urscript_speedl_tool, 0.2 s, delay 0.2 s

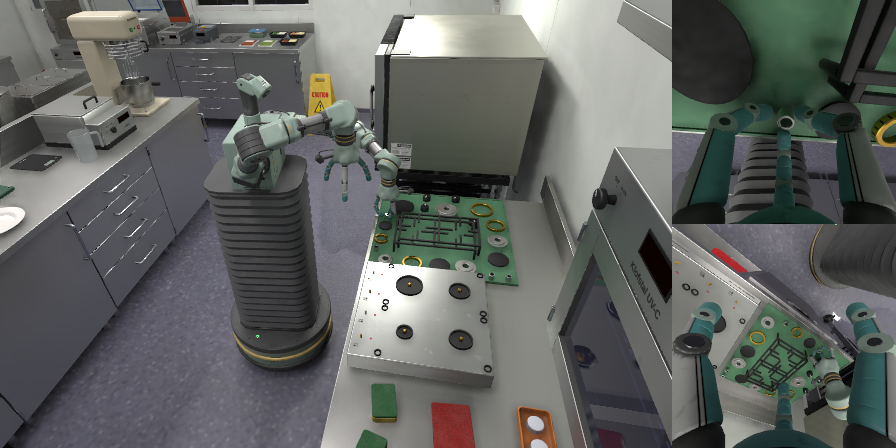R 1 728 1194, 0 100 0, 9 0 100, 142, tips 0 -82 147, 71 41 147, -71 41 147. L 169 1051 1465, 0 100 0, 39 0 -92, 29, tips 0 22 147, 20 -12 147, -20 -12 147. Base. Camera 1080, -3 60 80, 100 5 0

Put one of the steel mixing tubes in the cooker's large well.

speedl(in_tool([0.000, 0.000, 0.000, 0.00, 0.00, 0.00]), a=5) # right
rq_move(0) # right
set_thumb([0.000, 0.000, 0.000]) # right
set_index([0.000, 0.000, 0.000]) # right
set_middle([0.000, 0.000, 0.000]) # right
speedl(in_tool([0.000, 0.000, 0.000, 0.00, 0.00, 0.00]), a=5) # left
rq_move(229) # left
set_thumb([0.000, -0.030, -0.013]) # left
set_index([-0.032, 0.019, -0.020]) # left
set_middle([0.032, 0.019, -0.020]) # left
set_base([0.000, 0.000, 0.00])
